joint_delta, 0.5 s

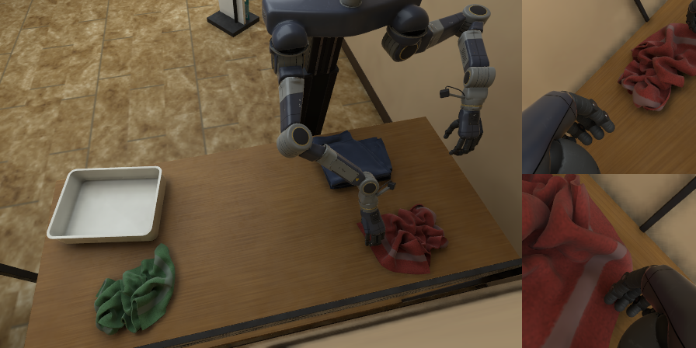R joints 6 72 -110 57 46 -43 70, 612 13 25, 0 0 -100, 98 18 0, 64, tips 15 7 125, 21 86 126, 4 87 126, -13 87 122, -27 89 109. L joints 95 92 -91 117 82 -52 16, 416 338 242, 0 0 -100, -98 18 0, 57, tips 15 -11 125, 21 -83 126, 4 -83 125, -13 -84 122, -28 -85 109. Torso joints 629. Base. Camera 876 -459 1079, -50 9 -86, 20 98 -1

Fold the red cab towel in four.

R493485500481490511502499t500502500i500499500m500499499r500496500l500497500 L499500500499500500500501t500500500i500499499m500500500r500500500 B500500500
